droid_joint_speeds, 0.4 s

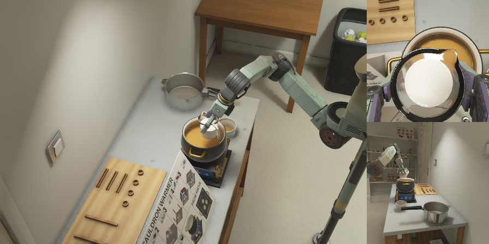R joints 18 113 -63 97 -84 101 76, 670 293 285, 36 15 -92, 15 -98 -10, 78. Torso joints 610. Base. Camera 147 1339 1506, 36 -59 -72, -86 -51 -1

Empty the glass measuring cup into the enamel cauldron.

[-0.03, 0.02, -0.01, 0.00, 0.01, 0.01, 0.07, 0.48, 0.000, 0.000, 0.000, 0.000]
